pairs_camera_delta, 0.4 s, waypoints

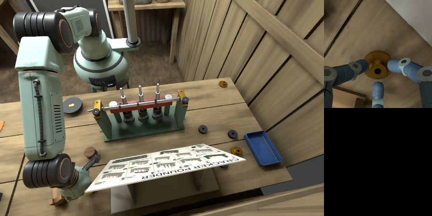R -280 294 579, -3 57 82, 36 77 -52, 34, tips 0 -25 147, 21 12 147, -22 13 146. Base. Camera 685, 4 -57 -82

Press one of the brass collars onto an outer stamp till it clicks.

position x=+0 y=+5 z=+8 rotation rx=-0.1 ry=+0.0 rz=+0.0 grip=-17 thumb thumb_x=+0 thumb_y=+9 thumb_z=+0 index index_x=-9 index_y=-4 index_z=+0 middle middle_x=+7 middle_y=-4 middle_z=+0 | base forward=+0 left=+0 turn_left=+0.0
